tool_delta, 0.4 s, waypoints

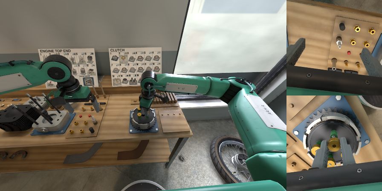R 25 433 360, 0 100 0, -40 0 -92, 24. L -275 344 295, 0 100 1, -100 0 -5, 110. Base. Camera 545, 0 65 76, 100 0 0

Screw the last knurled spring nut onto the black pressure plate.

R501499501500500498486 L500500500
